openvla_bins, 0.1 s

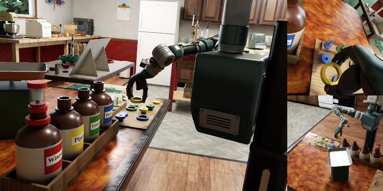R -28 10 1138, -7 96 26, -79 -21 57, 52, tips 15 13 125, 24 80 126, 6 80 125, -10 41 58, -22 41 52. Base. Camera 1202, 7 -96 -25

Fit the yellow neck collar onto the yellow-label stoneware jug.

122 117 114 128 119 125 100 128 128 128 128 128 128 128 128 128 128 128 128 128 128 128 128 128 128
